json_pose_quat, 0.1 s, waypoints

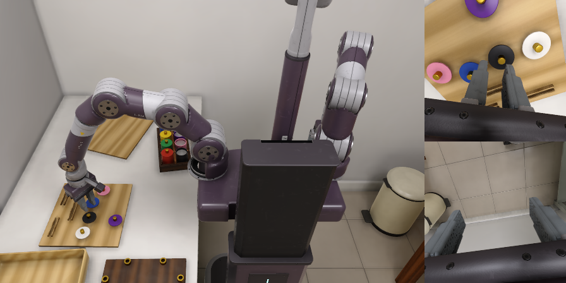R 309 -273 113, 0 0 -100, 0 100 0, 94. L 41 609 83, 0 -1 -100, -81 59 0, 24. Base. Camera -732 190 1072, 74 -1 -67, -1 -100 1
{"right": {"position": [0.309, -0.273, 0.113], "rotation": [0.000, 0.000, -1.000, 0.000], "gripper": 0.094}, "left": {"position": [0.041, 0.609, 0.083], "rotation": [0.002, 0.452, -0.892, 0.003], "gripper": 0.024}, "base": [0.000, 0.000, 0.000]}

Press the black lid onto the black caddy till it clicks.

{"left": {"position": [0.032, 0.615, 0.081], "rotation": [0.005, 0.452, -0.892, 0.003]}}
